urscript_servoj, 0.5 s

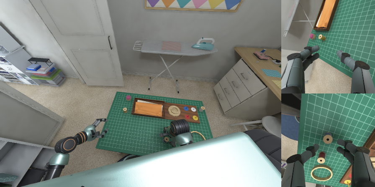R joints -35 -1 132 -1 -97 -1, 228 -237 878, 0 0 -100, 100 0 0, 46, tips 0 -32 146, 12 31 147, -12 31 147. L joints -29 25 121 58 -52 -13, 382 178 935, 50 -59 -64, -79 0 -62, 46, tips 0 32 146, 12 -31 147, -12 -31 147. Torso joints 828. Base. Head -12 53. Camera 122 -16 1587, 59 -12 -80, -21 -98 0
servoj([-0.6085, -0.0088, 2.3020, -0.0099, -1.6933, -0.0093]) # right
rq_move(162) # right
set_thumb([0.000, -0.032, 0.146]) # right
set_index([0.012, 0.031, 0.147]) # right
set_middle([-0.012, 0.031, 0.147]) # right
servoj([-0.5053, 0.4348, 2.1124, 1.0077, -0.9041, -0.2320]) # left
rq_move(162) # left
set_thumb([0.000, 0.032, 0.146]) # left
set_index([0.012, -0.031, 0.147]) # left
set_middle([-0.012, -0.031, 0.147]) # left
set_torso([0.828])
set_base([0.000, 0.000, 0.0000])
set_head([-0.2082, 0.9242])

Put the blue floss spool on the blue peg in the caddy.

servoj([-0.6003, -0.0040, 2.1402, -0.0061, -1.5397, -0.0052]) # right
set_thumb([0.000, -0.032, 0.145]) # right
set_index([0.012, 0.031, 0.146]) # right
set_thumb([0.000, 0.033, 0.146]) # left
set_head([-0.2054, 0.9250])
